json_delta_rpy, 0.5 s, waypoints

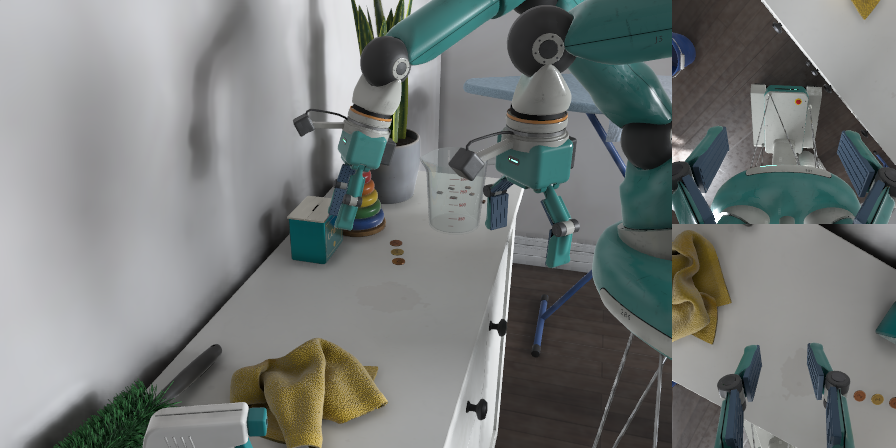R 609 -280 998, 31 -3 -95, -24 -97 -4, 44. L 519 29 1060, 0 0 -100, 0 -100 0, 96. Camera 1014 593 1438, -37 -82 -43, -90 43 -3

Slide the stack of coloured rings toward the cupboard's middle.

{"right": {"position": {"x": -100.6, "y": -172.3, "z": 22.8}, "rotation": {"roll": 0.7, "pitch": 10.7, "yaw": -24.8}}, "left": {"position": {"x": 0.2, "y": 0.0, "z": -0.1}, "rotation": {"roll": 0.0, "pitch": -0.1, "yaw": 0.0}}}
